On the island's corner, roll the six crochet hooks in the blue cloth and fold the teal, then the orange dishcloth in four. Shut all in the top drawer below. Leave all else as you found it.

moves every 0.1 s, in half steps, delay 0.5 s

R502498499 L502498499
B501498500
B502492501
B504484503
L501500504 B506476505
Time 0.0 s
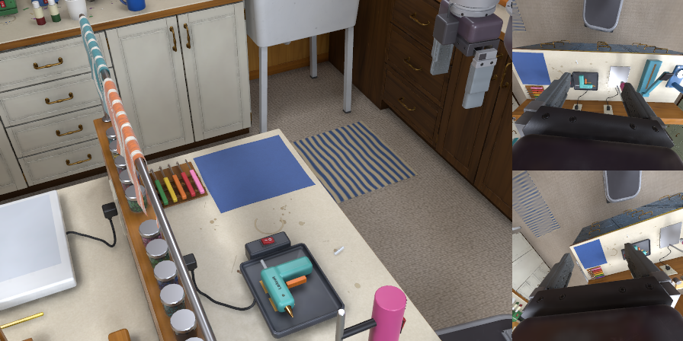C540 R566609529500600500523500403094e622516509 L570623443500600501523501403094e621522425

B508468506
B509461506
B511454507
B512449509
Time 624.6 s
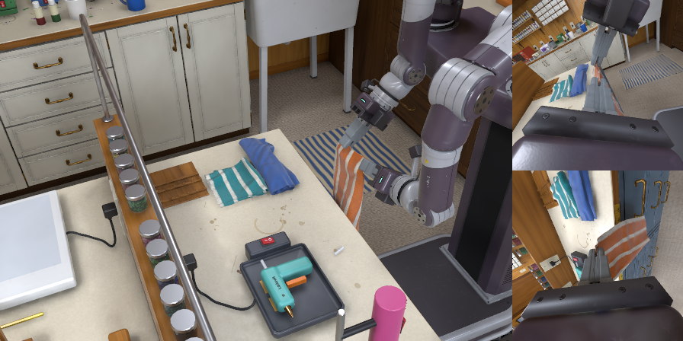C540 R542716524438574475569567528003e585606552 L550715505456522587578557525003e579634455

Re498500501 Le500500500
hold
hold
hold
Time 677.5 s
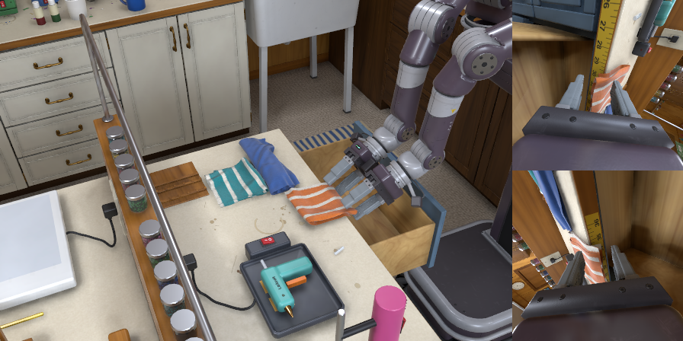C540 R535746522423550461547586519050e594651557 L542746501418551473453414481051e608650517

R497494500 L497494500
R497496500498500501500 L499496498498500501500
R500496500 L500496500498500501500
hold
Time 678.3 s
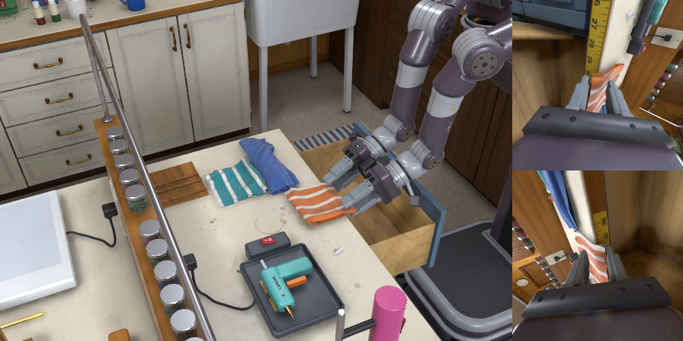C540 R533745521422548460544588518034e594651558 L541744501417548472456412482034e608650517

R508498504498502510514 L508500504496500508515
R511500504498500510500 L511500504496500511500
R508500504498500510508 L510500502496498511507
R506500501496500511500 L507500502498498510500
R504498502496500511500 L504500502498500510500
R503498500496500511500 L501500502496500511500
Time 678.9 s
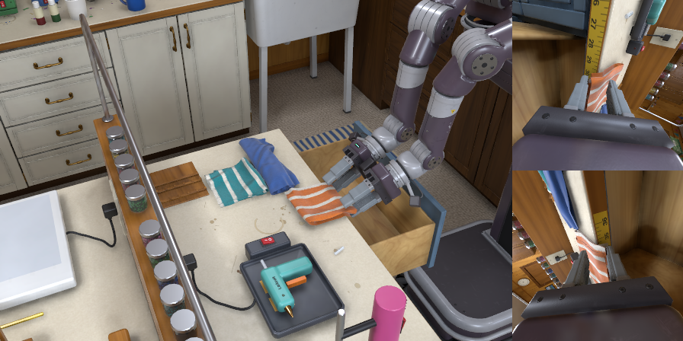C540 R534744521420545461542589517048e594653557 L541744501416546472458411483049e608652517

R500500500494500512500 L500500500493500513503
R500498500494500515500 L500498500494500515500
R501498502494500515504 L500498500494500515500
R500498500494500515500 L500498500494500515500
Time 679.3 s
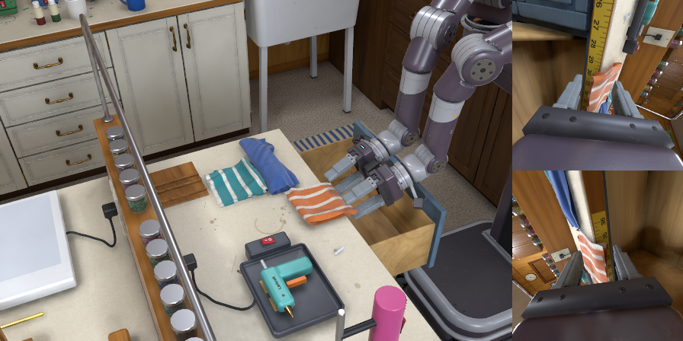C540 R535745521417538459536592515056e595656557 L542744501413538470464408485056e609656518

R500498500494500515500 L500498500494500515500
R500498500496500511500 L500498500496500511500
R500498500498500507500
R497498500498500504500 L500498500498500504500
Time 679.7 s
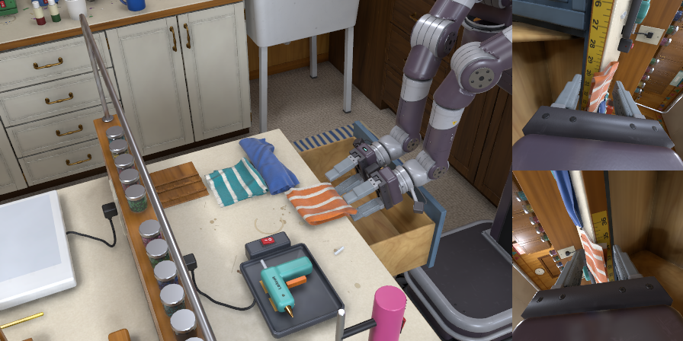C540 R535745521414529458527596511056e597662557 L542745501409529469474404489059e610662519

R497498500498500504500 L497498500497500505500
R496498498498500504500 L496498498498500504500
R496498498498500504500 L495498497498500504500
R496498498498500504500 L493496498499500506500
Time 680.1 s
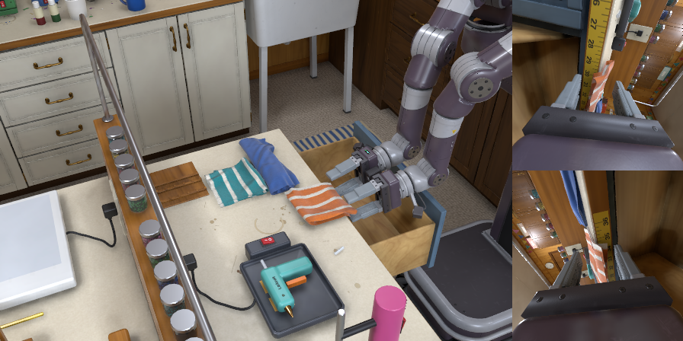C540 R534745521412519457518598507060e597667558 L542745501407519468482402492059e610667519

R494498499498500504500 L493498498498500504500
hold
R500498500
R502496499
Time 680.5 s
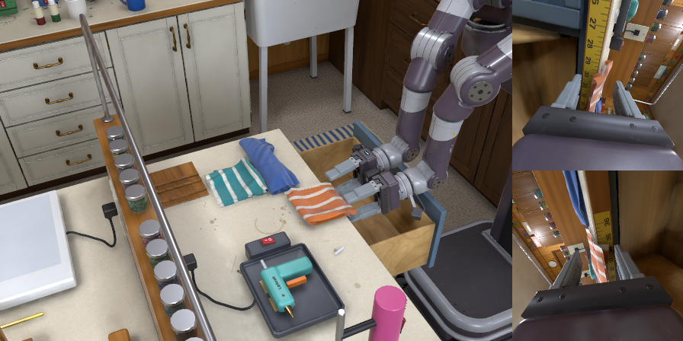C540 R533745521411516457515599506060e597669558 L541745501407516467485401494059e611669519

hold
hold
hold
R503498500498500501494 L501496502501502502495
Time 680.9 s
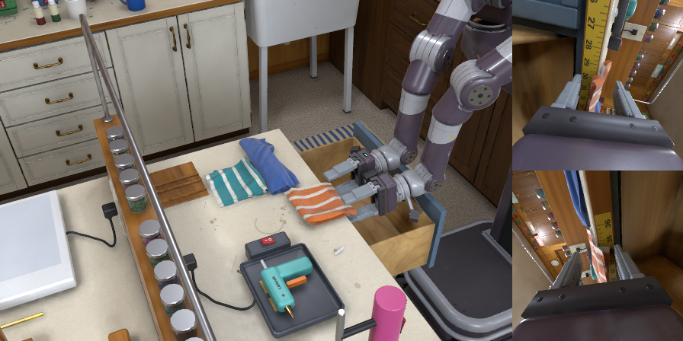C540 R532745521411514457513599505060e597671558 L539745500407514467487401495059e611670519

R503498500498500501488 L503496500501502502489
L503498500500500500500
R501498502500500500494 L503498500500500500494
hold
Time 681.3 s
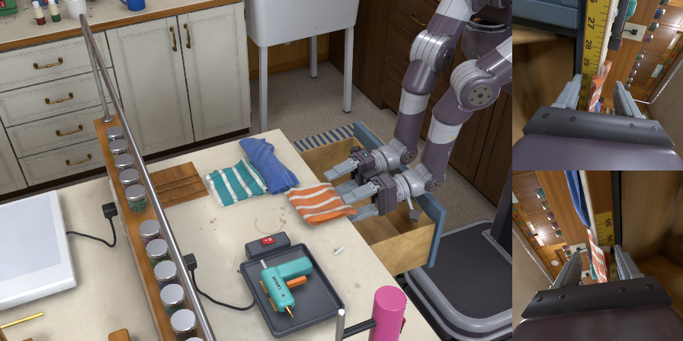C540 R532745520411514457513599505060e597671558 L539745500407514467487401495059e611670519

R503498500500498500494 L503498500500500500494
hold
R503496500500500500494 L503496500500500500494
hold
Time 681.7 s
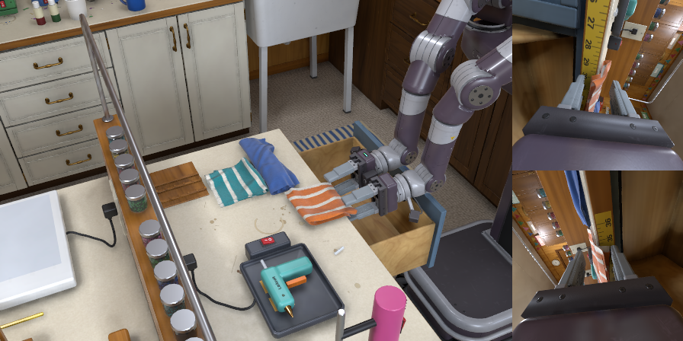C540 R532745520411513457513599505042e597671558 L540744500406514468487401494041e611670518

R504498502
L503498503
R501498502
hold
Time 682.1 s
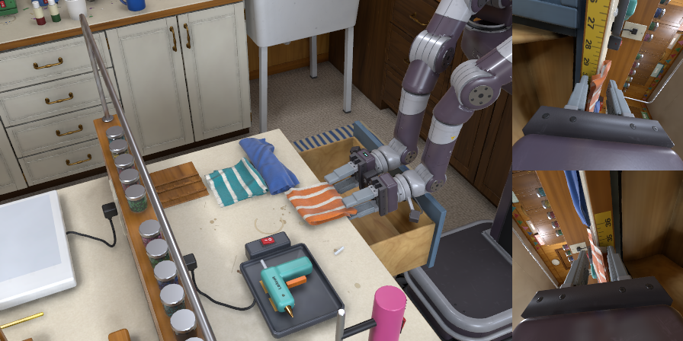C540 R532745520411514456513599505030e597671558 L540744500406514468487401494030e611670518

hold
hold
R503496500 L503498500
R504494502 L504496499
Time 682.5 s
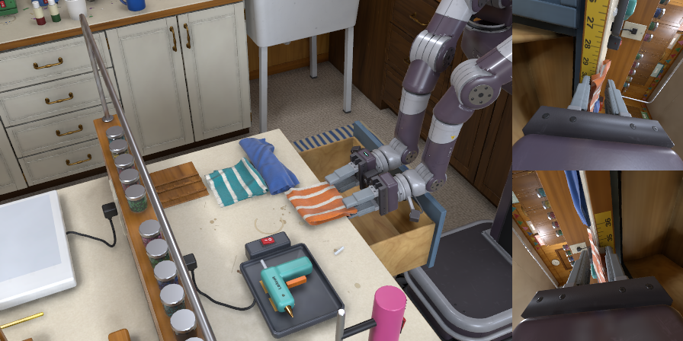C540 R533745521411514457513599505030e597671558 L540744500406514468487401494030e611670518

R504494502 L506494501
R504494502
R503492500501500502500 L504494502497500500500
R503492500
R504492502 L503494500
R504492502 L503492500
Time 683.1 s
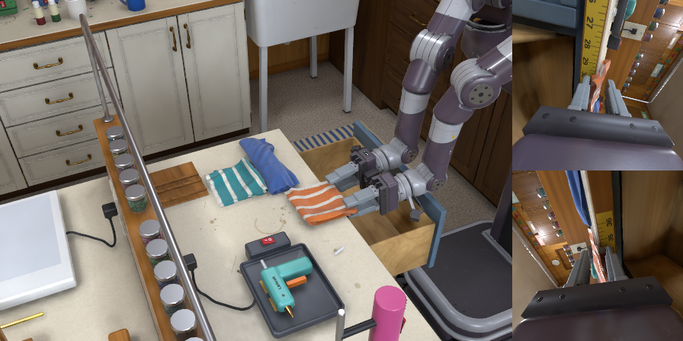C540 R533744521411514456513599505030e597670558 L540744500406514468487401494030e611669518

R504492502 L504490502
R503492500500500500500 L504492502
R501492502 L504494502
R501494502 L501494502
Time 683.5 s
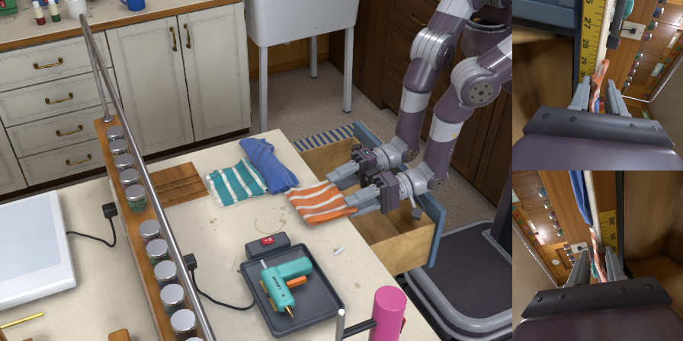C540 R533743521411513457512599505030e597669558 L541743500406514468487401496030e611669519

R501494502 L501494502
L501494502
L500494500
R500496500
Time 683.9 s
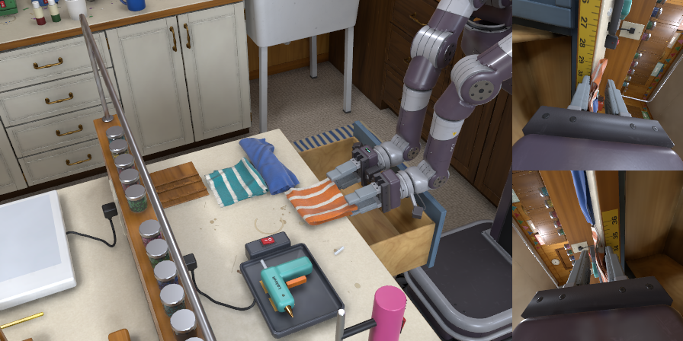C540 R534742521411514457512599505030e597667558 L541742501406514468487401495030e611667519

hold
L500498500
R499498498 L499498498
L499498498
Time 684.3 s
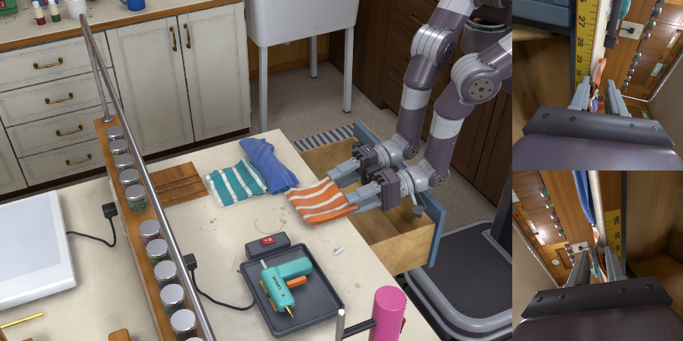C540 R534741521411514457512599505030e597667558 L541741501406514468487401495030e611666519

R497498500 L499498498
R497498500 L497498500
R497498500 L497498500
R497498500 L497498500
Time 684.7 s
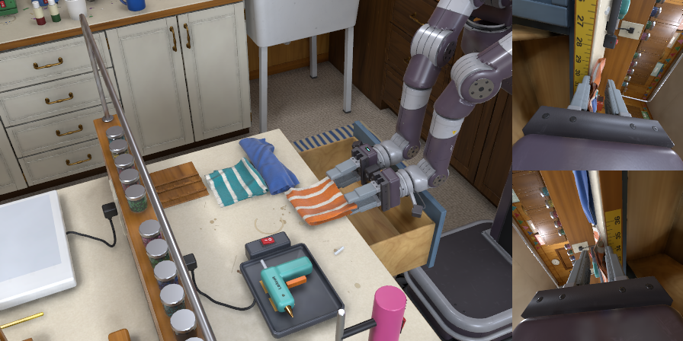C540 R533741521411514457512599505030e597667558 L541741500406514468487401496030e610666519

R499498498 L499498498
hold
hold
hold
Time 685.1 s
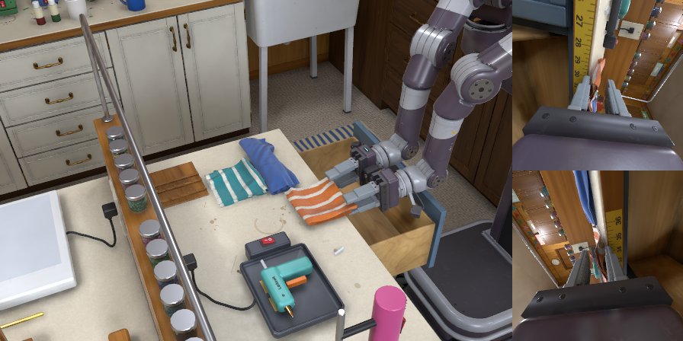C540 R532741520411513457512599505030e597667558 L540741500406514468487401496030e610666518

R501500502500500500495 L501500502500500500495
R503502500500500500490 L501502502500500500490
R503504500 L501502502
R504502502500500500495 L503502500500500500495
R503502503 L503502500
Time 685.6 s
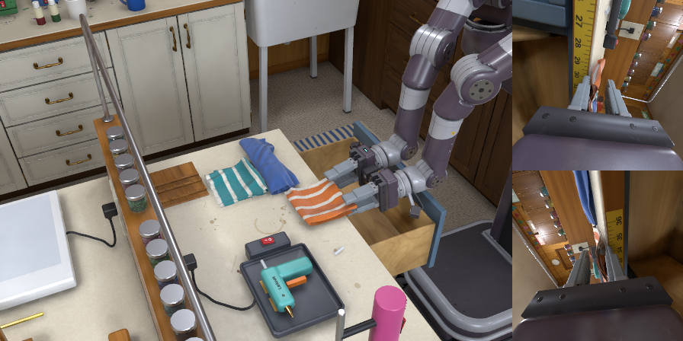C540 R532741520411514457512599505030e597667558 L540741500406514468487401495030e610667518

R501502502500500500494 L503502500501500502495
R503502500 L503502503
R503502500500500500497 L503502503500500500496
R503504500 L503502500
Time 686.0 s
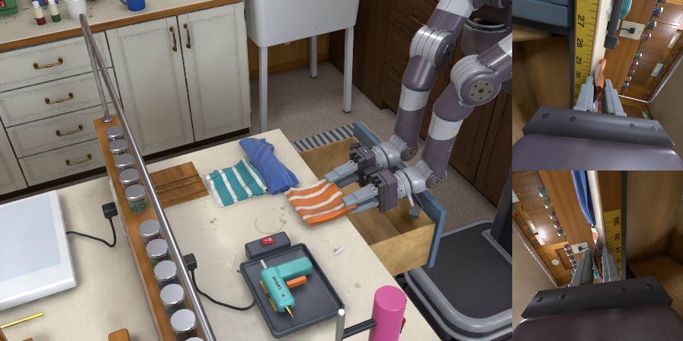C540 R532742520411514457513599506015e597668558 L540742500406514468487401495015e610667518

R503504500 L503502500502500499495
R504504502 L503502500
R501502502499500498500 L501502502
R501500502499500498490
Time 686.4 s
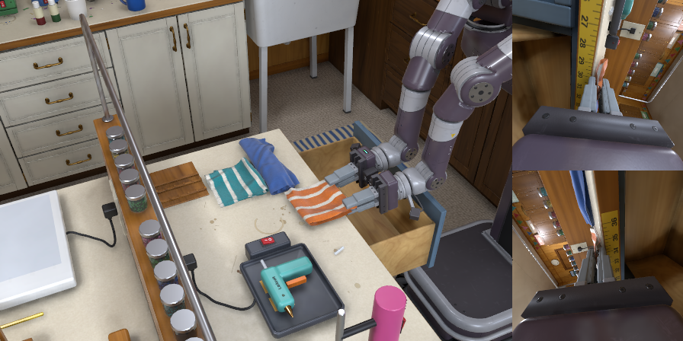C540 R532743520411514457513599506005e597669558 L540743500406513468487401495005e611668518

hold
L503498500
hold
R504498502 L504498502
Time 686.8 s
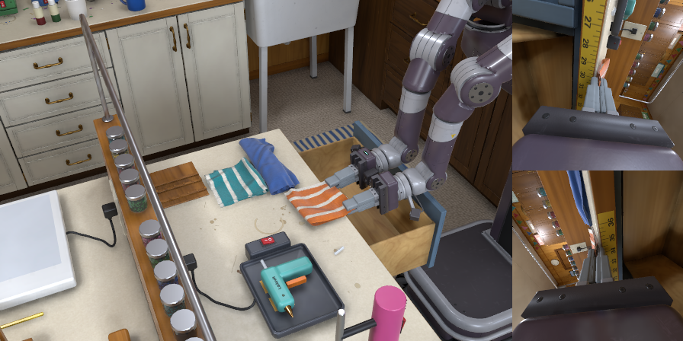C540 R533744521411514457513599505005e597670558 L540744500406514468487401494004e611669518

R507498502 L507498502
R510498502 L508498504
R508498504 L508498504
R508498504 L508498504
R507496502 L508498504
R507496502 L508498504
